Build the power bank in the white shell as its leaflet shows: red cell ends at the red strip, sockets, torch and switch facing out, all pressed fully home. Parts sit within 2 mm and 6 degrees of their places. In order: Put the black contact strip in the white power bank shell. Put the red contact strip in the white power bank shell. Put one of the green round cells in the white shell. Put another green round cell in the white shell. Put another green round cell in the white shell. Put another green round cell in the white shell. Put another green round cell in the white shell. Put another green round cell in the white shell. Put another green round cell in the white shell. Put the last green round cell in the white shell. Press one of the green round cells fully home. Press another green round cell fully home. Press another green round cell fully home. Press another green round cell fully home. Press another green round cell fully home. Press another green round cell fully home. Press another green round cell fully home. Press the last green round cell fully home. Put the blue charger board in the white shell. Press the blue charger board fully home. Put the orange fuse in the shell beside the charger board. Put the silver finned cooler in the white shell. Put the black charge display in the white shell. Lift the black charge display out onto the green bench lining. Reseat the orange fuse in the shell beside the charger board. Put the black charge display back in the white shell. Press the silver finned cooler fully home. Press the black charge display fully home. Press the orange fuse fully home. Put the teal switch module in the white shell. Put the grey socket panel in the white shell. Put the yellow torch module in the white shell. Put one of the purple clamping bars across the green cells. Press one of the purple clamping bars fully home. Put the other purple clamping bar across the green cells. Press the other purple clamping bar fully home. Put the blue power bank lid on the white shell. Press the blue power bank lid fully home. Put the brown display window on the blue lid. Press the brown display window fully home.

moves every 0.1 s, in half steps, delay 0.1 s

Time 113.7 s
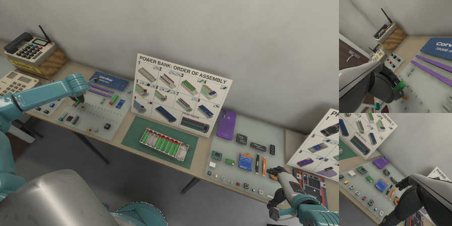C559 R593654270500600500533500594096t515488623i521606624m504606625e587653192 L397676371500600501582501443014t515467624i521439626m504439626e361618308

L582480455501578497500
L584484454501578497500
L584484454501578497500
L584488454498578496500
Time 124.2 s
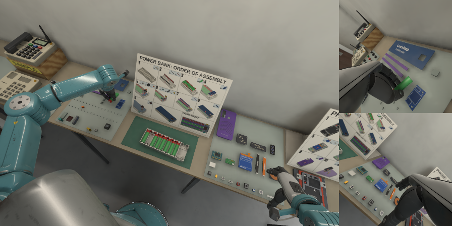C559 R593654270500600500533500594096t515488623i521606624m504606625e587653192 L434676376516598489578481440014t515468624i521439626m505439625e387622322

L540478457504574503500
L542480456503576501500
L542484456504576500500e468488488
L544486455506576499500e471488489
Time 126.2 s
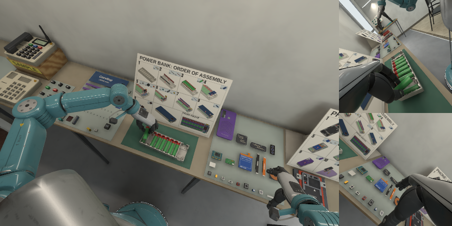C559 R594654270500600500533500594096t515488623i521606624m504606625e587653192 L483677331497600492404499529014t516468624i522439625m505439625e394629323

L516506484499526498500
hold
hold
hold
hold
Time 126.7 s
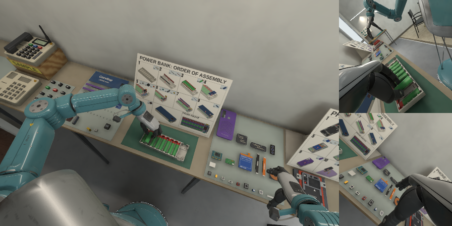C559 R593654270500600500533500594096t515488623i521606624m504606625e587653192 L485677329497600492408500540014t516468624i522439625m505439625e398630324

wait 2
L501512502
L501522502
L502518504
L500508504
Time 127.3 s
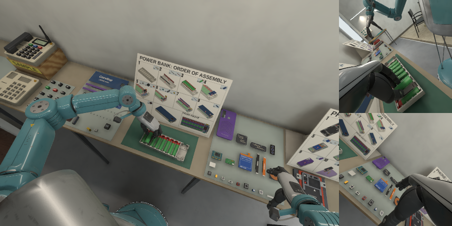C559 R593654270500600500533500594096t515488623i521606624m504606625e587653192 L485680329497600492408500540014t516468624i522439625m505439625e398632323

L500502500510500497500
L498504496517500493500t500494498i499504498m499502499
Lt500498500i500501500m500501500
L499500498504500498500t500501500i500499500m500499500
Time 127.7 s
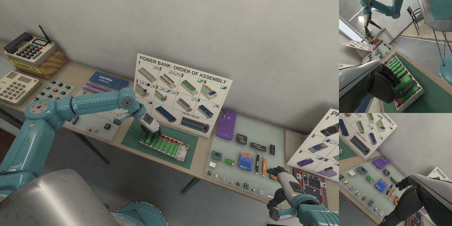C559 R593654269500600500533500594096t515488623i521606624m504606625e587653192 L485681329500600499408500540014t516468624i521439625m504439625e396632323

Lt500501500m501498500
L500500500t500502500i500498500m500498500
Lt500502500i500497500m500497500
hold
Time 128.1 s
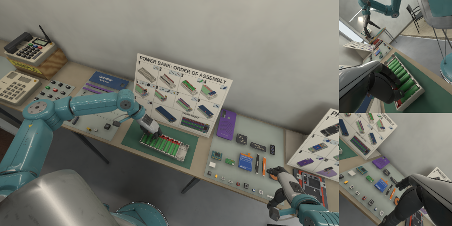C559 R593654269500600500533500594096t515488623i521606624m504606625e587653192 L485681329500600500408500540018t516470625i522437625m505437625e396632323

hold
hold
hold
L500484500
L500470500500498500500t499501500
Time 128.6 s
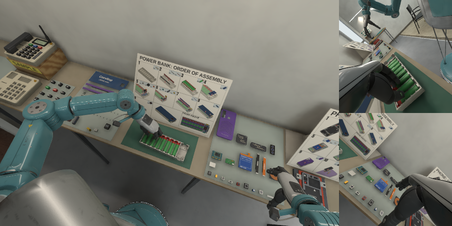C559 R593654270500600500533500594096t515488623i521606624m504606625e587653192 L485681329500600500408500540020t516471624i522436625m504435625e396631323

L500476500
L500492500500498500500
hold
hold
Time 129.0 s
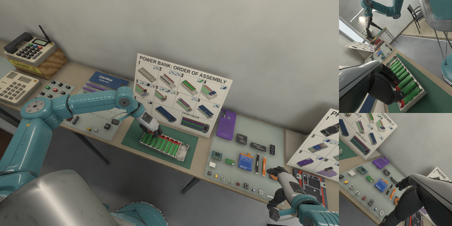C559 R593654270500600500533500594096t515488623i521606624m504606625e587653192 L485677329500600500408500538021t515471624i522436625m504435625e395630323

Li499499500
Lt515494500i500487501m500495502
Lt539477492i502463498m499471505
Lt549458477i504440486m499439496
Lt535445461i504441475m500428481
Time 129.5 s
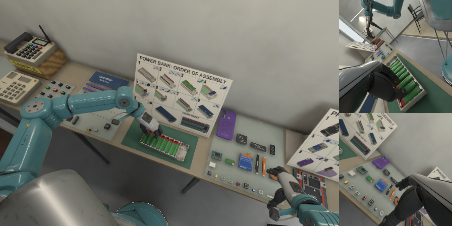C559 R593654270500600500533500594096t515488623i521606624m504606625e587653192 L485677329500600500408500538035t552452618i523399624m504405631e395630323

Lt504444456i503461476m501442472
Lt491463469i502480484
Lt492485487i500496497m500493494
Lt497500501i497506507m500508507
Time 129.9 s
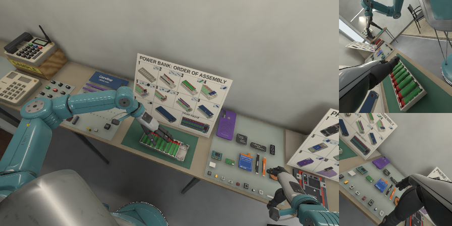C559 R593654270500600500533500594096t515488623i521606624m504606625e587653192 L485677329500600500408500538031t561399576i526359600m505349604e395630323

Lt497514510i491537524m499550522
Lt488528514i490568526m500591501
Lt476540508i495575516m502590467
Lt467544497i500557502m503556452
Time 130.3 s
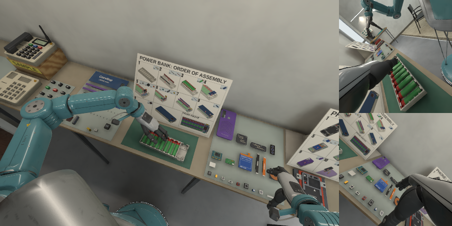C559 R593654270500600500533500594096t515488623i521606624m504606625e587653192 L485677329500600500408500538000t547423589i516421629m504439610e395630323

Lt475532492m502518468
Lt485517493i500511497
Lt494504497i500505498m500501494
L498502501498500496500t497502498i500503499
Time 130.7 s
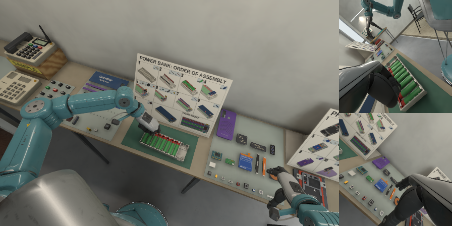C559 R593654270500600500533500594096t515488623i521606624m504606625e587653192 L485677329500600500408500538000t523454582i517450625m506457579e395630323

L483504502487500484500i500503499
L467508507476502470500
L462514510474502464500i500501500
L466518509475502468500
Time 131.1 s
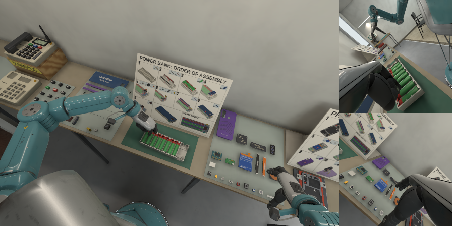C559 R593654270500600500533500594096t515488623i521606624m504606625e587653192 L480679330518597486410522538000t521456580i517453624m506457575e387638319

L480512504484502479500i500499500
hold
L500502500
Li500501500
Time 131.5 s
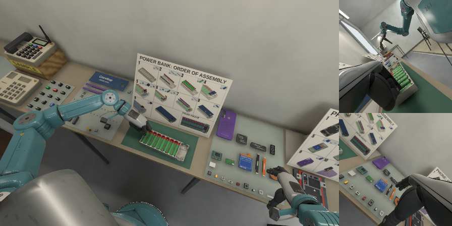C559 R593654269500600500533500594096t515488623i521606624m504606625e587653192 L478680330527594479413533536000t521456580i517453624m506457575e384642317

Li500502500
Li500501500
Li500499500
hold
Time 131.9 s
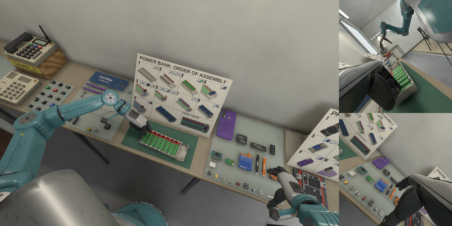C559 R593654270500600500533500594096t515488623i521606624m504606625e587653192 L478680330527594479413533536000t521456580i517453624m506457575e384642317

hold
L501504497
L501510497500498500500i500498501e498498501
L499518498e499502498
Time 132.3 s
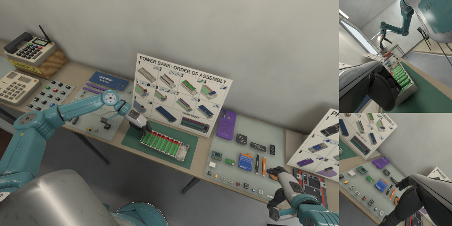C559 R593654270500600500533500594096t515488623i521606624m504606625e587653192 L478681330527594479413533536000t521456580i518455624m506457575e384642317

L500522500e501506497
L500522500
L498528501498500501500i499499500
L498530501
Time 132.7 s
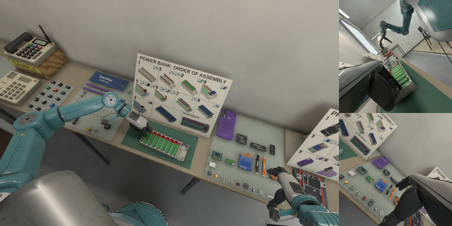C559 R593654269500600500533500594096t515488623i521606624m504606625e587653192 L478682330528594479413534536000t521456580i518453624m506457575e384642317

L498528501
L498514501
L500500500i500499500
L506492499
